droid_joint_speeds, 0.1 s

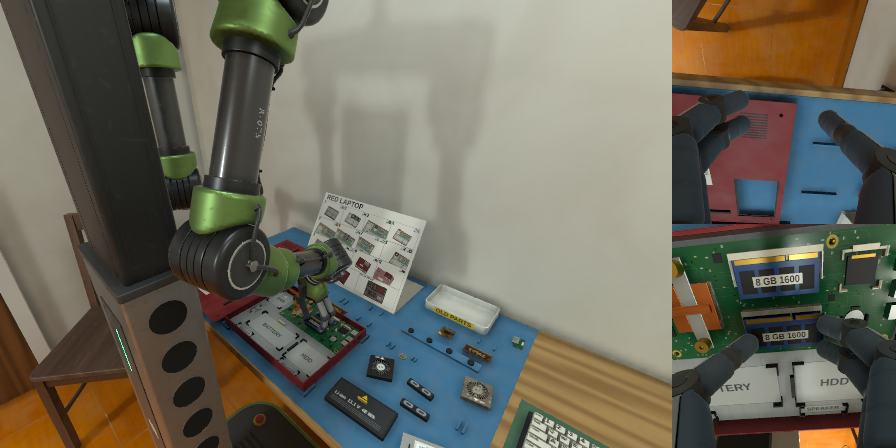R joints -13 -30 98 43 -65 85, 227 -117 50, 0 0 -100, 0 -100 0, 48, tips 0 -30 145, 12 35 146, -12 35 146. L joints 67 -13 97 39 -71 104, 265 490 108, 0 0 -100, 100 0 0, 57, tips 0 38 146, 12 -37 147, -12 -36 147. Torso joints 838. Base. Camera -245 -623 652, 68 61 -41, 67 -74 0

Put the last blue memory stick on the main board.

[-0.02, 0.03, -0.09, 0.02, 0.06, -0.02, 0.74, 0.000, 0.000, 0.000, 0.000, 0.000, 0.000, 0.000, 0.000, 0.000, 0.00, 0.00, 0.00, 0.00, 0.00, 0.00, 0.55, 0.000, 0.000, 0.000, 0.000, 0.000, 0.000, 0.000, 0.000, 0.000, 0.000, 0.000, 0.000, 0.00]
